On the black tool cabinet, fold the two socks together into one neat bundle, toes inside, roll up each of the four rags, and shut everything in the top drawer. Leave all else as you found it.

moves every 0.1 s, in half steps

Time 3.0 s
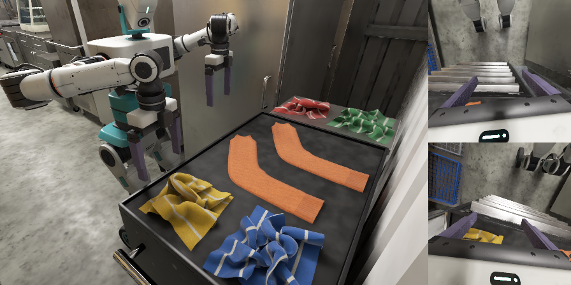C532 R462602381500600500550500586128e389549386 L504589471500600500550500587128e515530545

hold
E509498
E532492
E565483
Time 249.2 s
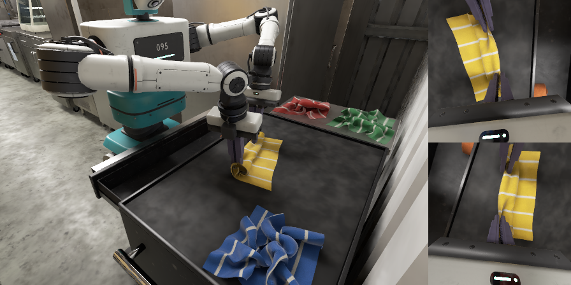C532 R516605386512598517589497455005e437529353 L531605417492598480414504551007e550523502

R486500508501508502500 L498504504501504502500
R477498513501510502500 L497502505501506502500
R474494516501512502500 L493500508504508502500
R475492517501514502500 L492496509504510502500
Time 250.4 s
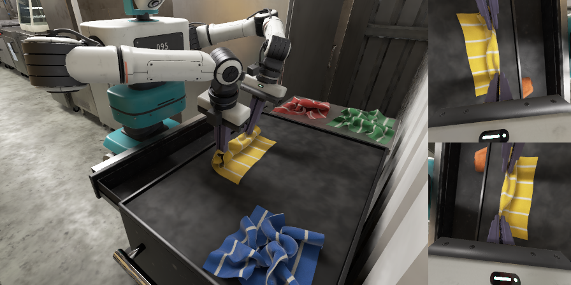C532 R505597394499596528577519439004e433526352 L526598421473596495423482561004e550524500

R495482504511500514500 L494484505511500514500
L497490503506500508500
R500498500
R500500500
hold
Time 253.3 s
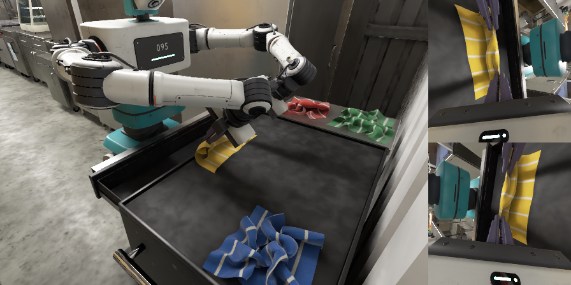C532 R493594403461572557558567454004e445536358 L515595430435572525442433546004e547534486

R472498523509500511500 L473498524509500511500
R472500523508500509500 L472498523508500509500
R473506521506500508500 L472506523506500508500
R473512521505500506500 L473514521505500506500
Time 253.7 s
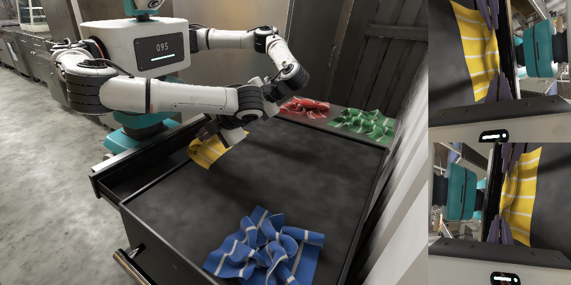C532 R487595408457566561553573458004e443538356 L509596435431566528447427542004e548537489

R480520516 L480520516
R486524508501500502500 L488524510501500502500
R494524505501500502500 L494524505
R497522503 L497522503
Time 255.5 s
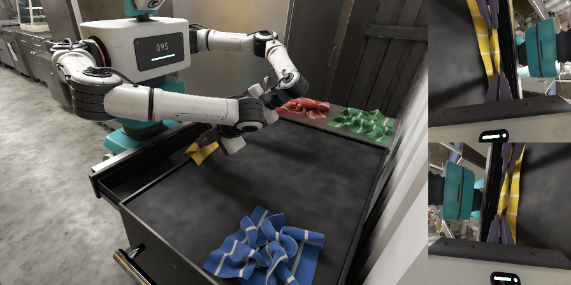C532 R488599407456565562552575459004e444542357 L510600434430565529448426541004e548540488

R516500487 L517500486
R517502486 L517502486
R517504486 L517504486
R517506486499500498500 L517504486
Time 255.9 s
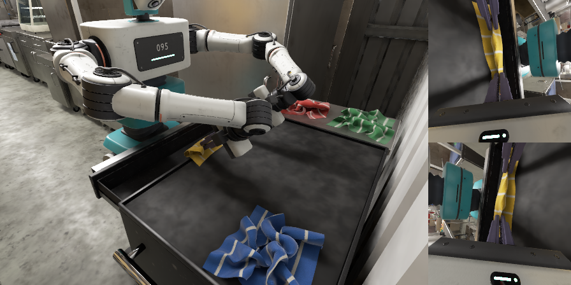C532 R492600404456565562552575459004e448543359 L514600431430565529448425541004e547541484

R514508486 L516508487
R514510486499500498500 L514512489500500497500
R516510487497500497500 L514510489499500496500
R516508487497500497500 L516508487496500495500
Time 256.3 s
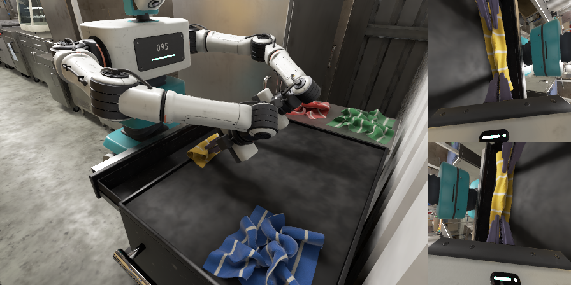C532 R496602401457567561553573458004e450544361 L517602428431567528446427542004e545542481

R516506487496500495500 L518506488496500495500
R516504487495500497500 L517504486496502495500
R517502486496500495500 L517502486496500495500
R517502486496500495500 L517502486496500495500
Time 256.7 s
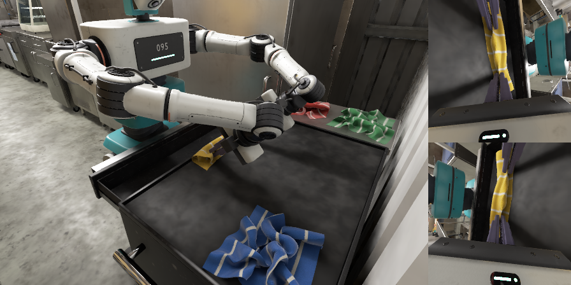C532 R499603398459569559556570456004e452543363 L521603425433570526444430544004e544542478

R517502486496500495500 L517502486496500495500
R516502485496500495500 L516502487496500495500
R514502489496500495500 L514500489
R511500491 L511500491497500497500
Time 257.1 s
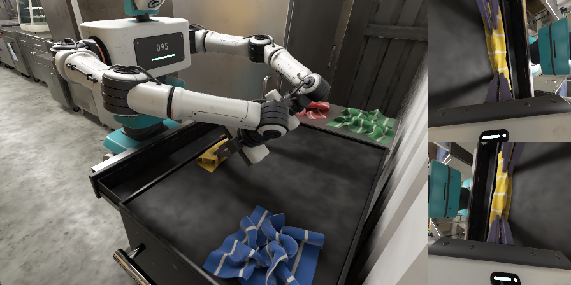C532 R502603395462572558558567454004e454543365 L524603423435572525442432545004e542542476

L506502495
R502500499
hold
hold
R505500496499500498500 L503500497500500497500
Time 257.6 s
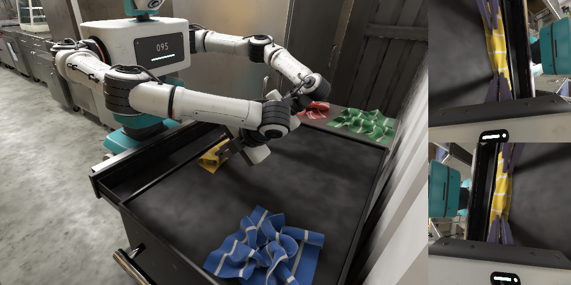C532 R503603395462572557558567454004e455543366 L524604422436572524442433546004e542542475

R509500492497500497500 L509500492499500496500
R512500490495500494500 L512500490496500495500
R514500489495500494504 L515500490495500494504
R514498489495500494500 L515500490494500492500
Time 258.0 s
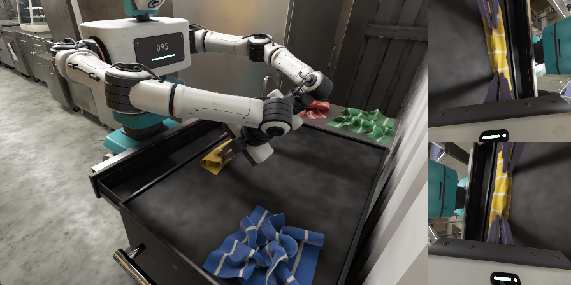C532 R506603393464575555560564452004e456542366 L527603420438575523439436547004e541541474

R512498490495500494513 L512498490495500494512
R511494488495500494500 L511494491496500495500
R510490490495500494514 L510490490495500494507
R511488491494500492500 L510488490494500492500
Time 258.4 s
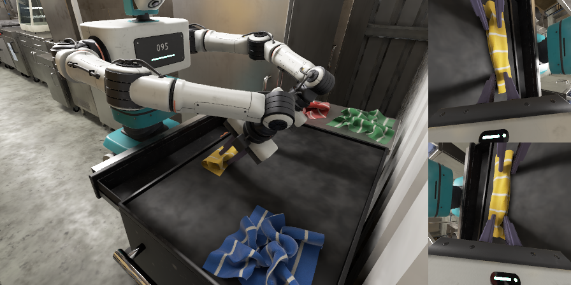C532 R508602391468579552563559450024e456540366 L530602418442579520436441550023e541539474

R512486493492500491500 L512486490492500491500
R514484492491500489500e491472492 L514484489491500489500e504470515
R514484489489500486508 L514482489489500486509
R508482491486500483500 L508482494486502483500
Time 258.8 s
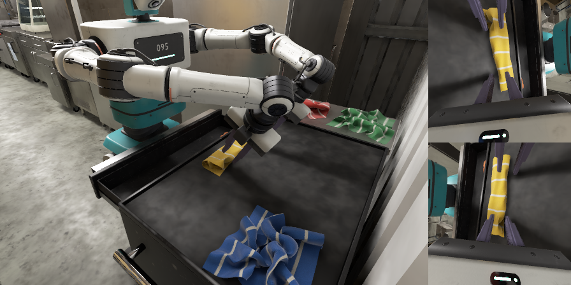C532 R511598389475585547568550446032e453535364 L533599416449585514432450553032e542534477

R500480497485500481512 L502482499485500481511
R494480505482500478500 L495480504482500478500
R489480512480500475513 L488478510480500475513
R484484513480500475500 L483484514478500476500
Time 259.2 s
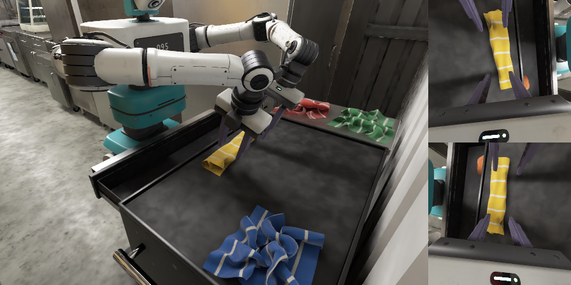C532 R510595389488592536574533441054e442527357 L532595416462593505426467558053e547525489

R481492515481500477512 L481492515480500478513
R480502516482500478500 L481502515482500478500
R480506516484500480508 L480506516484500480507
R481508515487500484500 L481508515487500484500
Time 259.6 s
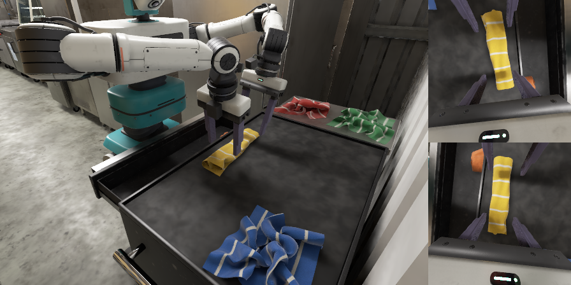C532 R506594393507598520578507438077e431521352 L527594420482598488422493562076e549519502

R484508513493500488500 L484508513491500489500
R492506506 L491506508
R497502503499500498500 L497502503499502498500
R500502500
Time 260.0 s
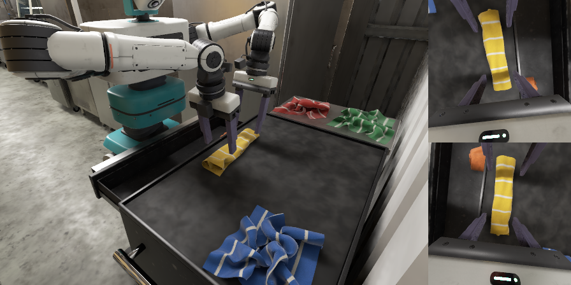C532 R504595394513598517578500438077e427520351 L525596422487598484422500562076e549518505

hold
L500500500
hold
R498502501500500500492 L497504503500498500492
R494506505 L492508506
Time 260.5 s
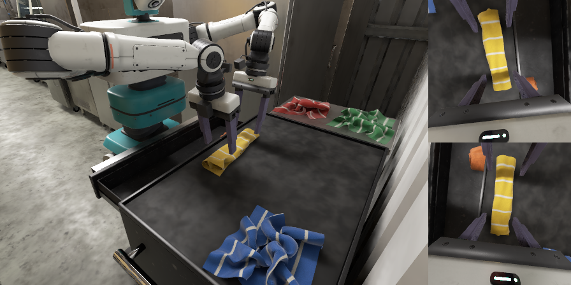C532 R503595395513598516578500438077e427520351 L525596422487598484421500562076e549518505

R489512509499498498479 L488512510499500498479
R486518511e493496498 L484516513499500498500
R488520510499498498478 L486520514499498498472
R491520508497498497500 L488524510497498497500
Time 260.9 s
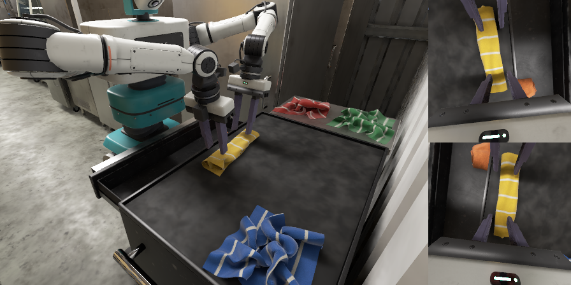C532 R501599397514598515579498439042e426520351 L522600425489598483421502561043e549518507

R494524505 L494526505
R498526501 L497526503
R500526500 L498524501
R500520500 L500520500
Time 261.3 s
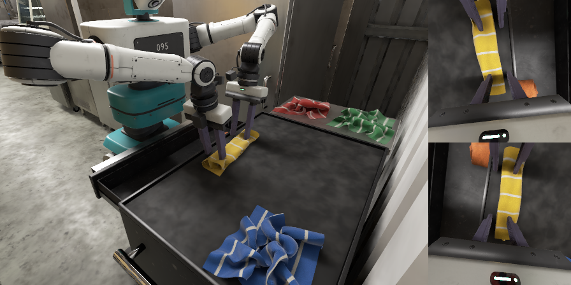C532 R500605397515598515579497439042e427523350 L521605425490598482421503561043e550520506

R500512500 L500512500500500500497
R498506501 L501508502e499496498
R500504500 L501508502500498500497
hold
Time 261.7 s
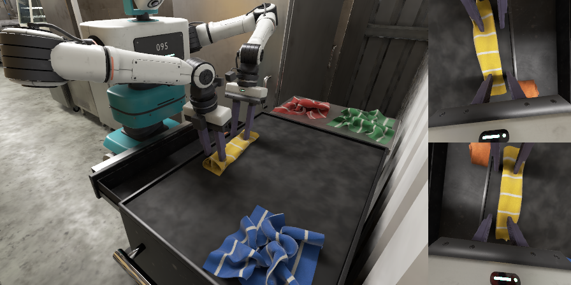C532 R500605397515598515579497439042e427523350 L521605425491598481420504560040e550520506

L500508503501500502500
L500508503
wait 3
L500506503
R500502500
hold
R502502499500500500491 L501504502501500502493
R505502496 L504504499
R506502495500500500484 L507504497501500502486
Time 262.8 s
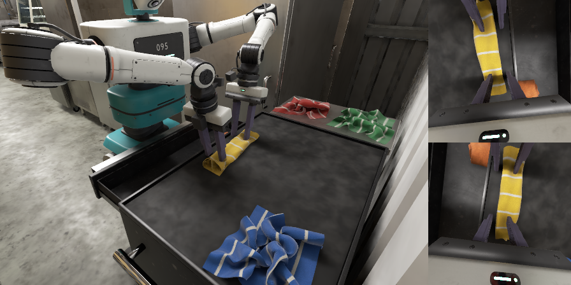C532 R501605397516598515579497439033e427523350 L521605425491598481421504561039e550520507

R506502495 L509504495
R506502495500500500492 L505506496501500502492
R508502494 L506504495
R508502494501500502492 L507504497503500500492
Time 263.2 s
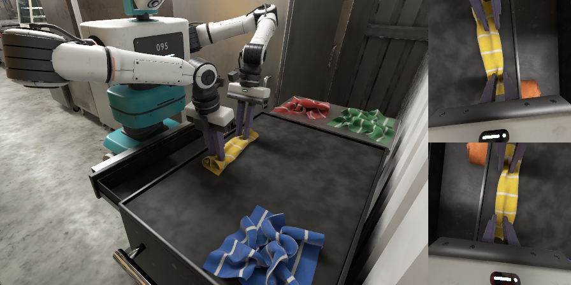C532 R502605396516598515579496439018e427524350 L523605424490598481421504561018e550520506

R508502494 L509506495
R508504494500500500494 L509506495500500500494
R508504494500500500494 L509506495500500500494
R506504495 L507506497500500500495
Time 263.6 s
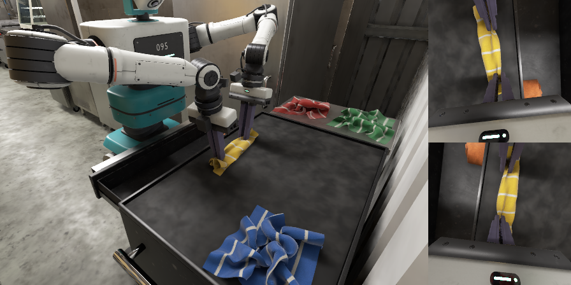C532 R503605395515598515579497439004e428524350 L524605423490598481421504561009e550521505

R505502496 L504504499501500502495
R502502496
L503506500
R500504497
hold
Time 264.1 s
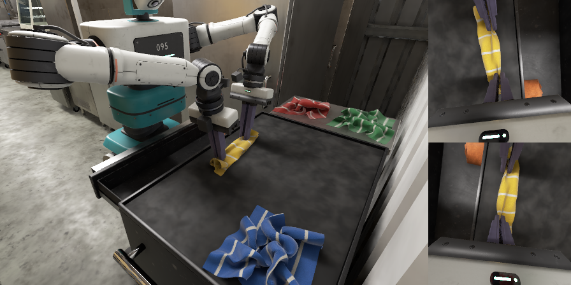C532 R504605394515598515579497439004e428524350 L525605422489598482421503561006e550521505

hold
R496492501 L497494503
R489482506500502503500 L492484506504502502500
R480472513501502504500 L486474511
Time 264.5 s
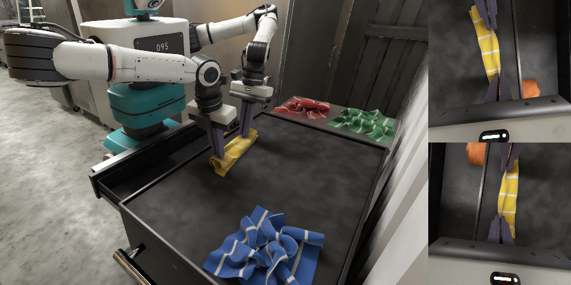C532 R502603395514598515579498438004e428523350 L524603423488598483421501561004e550520505

R473466521504502505500 L478468515503502503500
R467468526504502505500 L470468524504500505500
R464474529 L466474528504500505490
R463482530503500503500 L463482530503500503500
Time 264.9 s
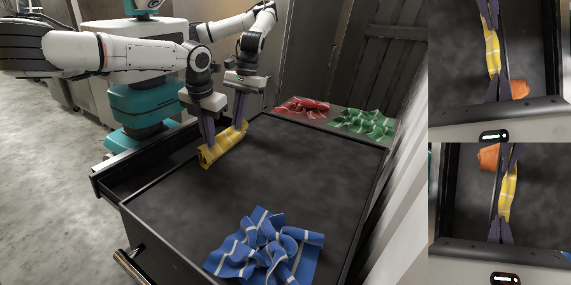C532 R495596401512598517578501438004e425520350 L517596428486598485421498562004e549517508

R460490530 L458490531503500503500
R454500529503500503500 L454500529503500503500
R452508526503500503500 L450506524e496490498
R451512519 L451512519503500503500e494490489
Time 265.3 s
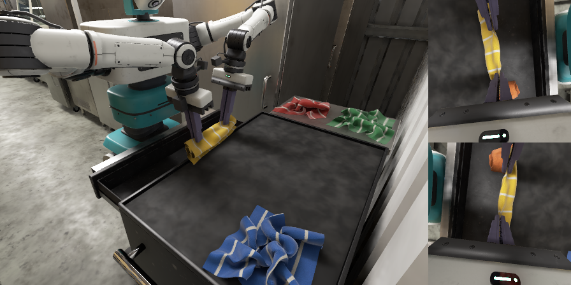C532 R485597407510598518578504438004e420519349 L506597434485598486421496562004e549515510

R455516511e476500496 L454516514
R464520503501500502500 L464520503
R473524496 L473524496500502500500
R477532490 L477532490
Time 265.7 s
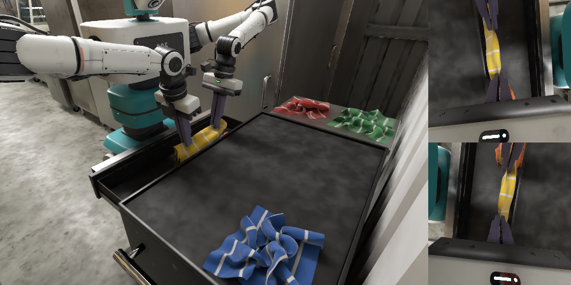C532 R477601407510598519578504437004e415520347 L499602435484598487422495562004e548515506

R478538489 L477540488499500498500
R479546486498498501500 L479546486
R479550483497498500500 L480550485
R485546484499500498500 L486544486
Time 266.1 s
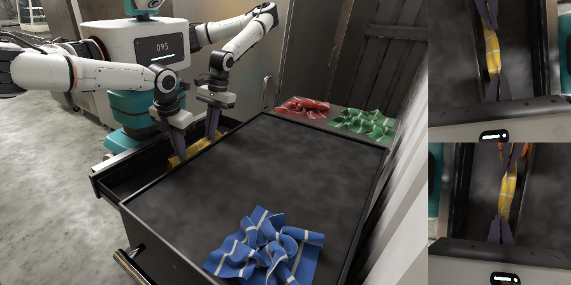C532 R473612404510598518578503438004e411526346 L494612432484598487422496562004e548519497

R487534487 L490534488
R492518493 L494520492499500498500
hold
R500502500
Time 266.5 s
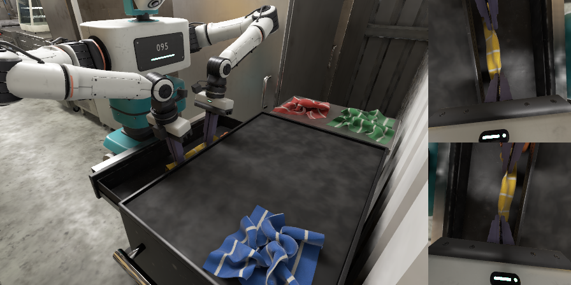C532 R472615403510598518578503438004e409529345 L493616430485598486422497562004e547521493

hold
hold
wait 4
R497508497 L499508498
R496516495e496502498 L496518495
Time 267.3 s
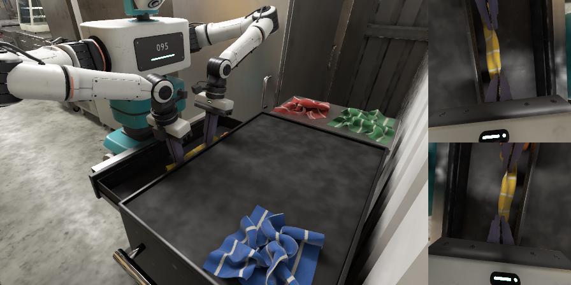C532 R471616402510598518578503438004e409529345 L493617430485598486422497562004e547521493

R496526495e503504500 L496526495
R496530495 L496530495
R493530501 L493530501
R489526506 L488528507
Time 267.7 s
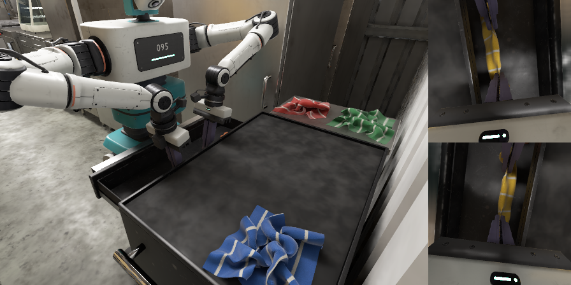C532 R470623402510598518578503438004e409531344 L492623430485598486422497562004e547525490

R483526514 L484526513
R481524515 L481524515e497506490
R480522516 L478522518e497506490
R478522518 L478520518e501510492
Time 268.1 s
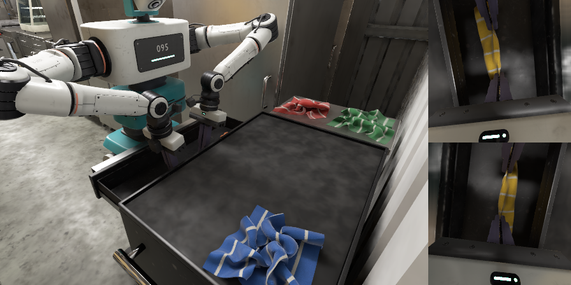C532 R466628405510598518578503438003e409534344 L487628433485598486422497562004e546527488

R480520516 L479520519e501512492
R478518518 L481520518e496512488
R481516515 L483516514
R485510510 L486510511
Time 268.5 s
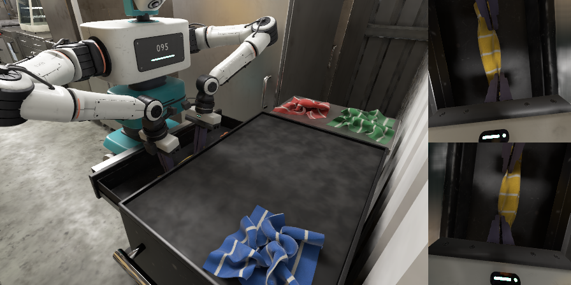C532 R462632409510598518578503438004e409537344 L483632436485598486422497562004e546530485

L492506506
R498502501 L497504505501500502500
R500502500
hold
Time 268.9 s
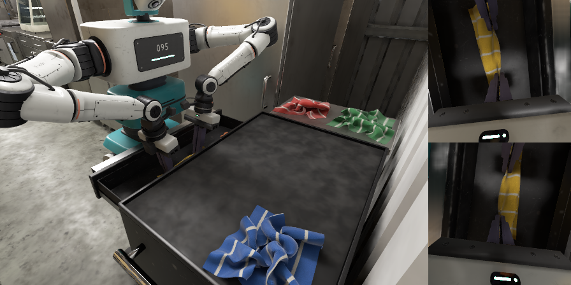C532 R461632409510598518578503438004e409537344 L483632437485598486422497562004e546530485

L501504502
R503500497 L504504499
R508498494499500498500 L509502495500500500500
R511498491497500497500 L512500493499500498500
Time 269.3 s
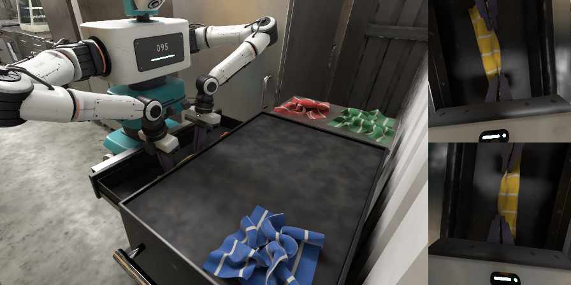C532 R462632409511598517578502438004e409537344 L483632436485598485422497562004e546530486

R511498491 L512500493499500496500
R509498492499500498500 L512500493
R509498492497500497500 L512500490497500497500
R509498492 L511500491
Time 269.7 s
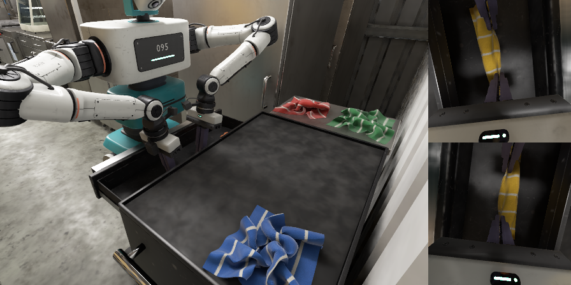C532 R464631407513598516578500438004e409537344 L486631434487598484422500562004e546529486

R509498492497500497500 L509500492499500498500
R509500492 L511500491497500497500
R508500491499500498500 L511500491
R509500492497500497500 L509500492497500497500
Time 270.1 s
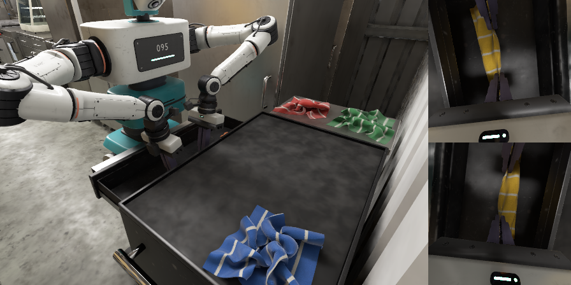C532 R466631405515598515578498438004e409537344 L488631433489598483422502562004e546529486

R509500492 L509500492
R509500492497500500500 L509500492499500498500
R511500491497500497500 L509500492497498497500
R509502492497500497500 L509502492
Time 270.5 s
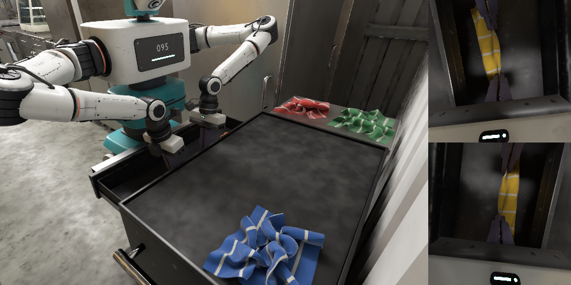C532 R468631403517598513578495438004e409537344 L490631431491598481421505562004e546529486

R507502492e503496500 L509502492497500497500
R509500492497500497500e507492502 L511500491
R511500491e504496502 L509500492497500497500
R509500492499500498500 L509500492
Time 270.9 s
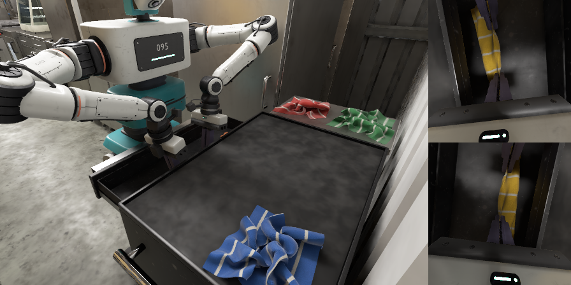C532 R470631402518598512578493438004e410536344 L492631429493598480422507562004e546529486

R509500492497500497500 L509500492497500497500
R509500492 L509500492
R509500492499500498500 L509502492497500497500
R511500491497500497500 L511502491
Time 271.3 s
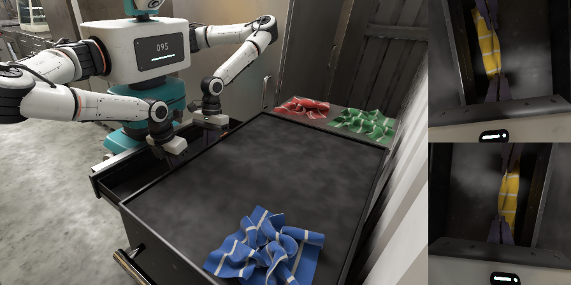C532 R473631400520597510578490438004e410536344 L494632428495597478422510562004e546529486

R509500492 L509500492499500498500
R509500492497500497500 L509500492497500497500
R509502492 L511500491e497494497
R508502494499500498500 L508502494499500498500
